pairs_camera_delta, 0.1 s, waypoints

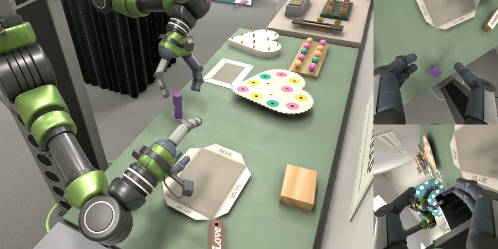R 3 36 666, 50 -30 81, -34 79 51, 80, tips 0 -49 146, 12 47 147, -12 48 147. L -16 -99 863, 13 95 27, -89 24 -39, 74, tips 0 46 146, 12 -45 147, -12 -45 147. Base. Camera 601, -3 -76 -65

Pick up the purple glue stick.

R: position x=+6 y=-32 z=+2 rotation rx=+11.7 ry=+4.0 rz=-1.4 grip=+1 thumb thumb_x=+0 thumb_y=+0 thumb_z=+0 index index_x=+0 index_y=+0 index_z=+0 middle middle_x=+0 middle_y=+0 middle_z=+0 | L: position x=-22 y=-25 z=+20 rotation rx=+0.4 ry=+7.2 rz=-2.3 grip=+1 thumb thumb_x=+0 thumb_y=+0 thumb_z=+0 index index_x=+0 index_y=-1 index_z=+0 middle middle_x=+0 middle_y=+0 middle_z=+0 | base forward=+0 left=+0 turn_left=+0.0
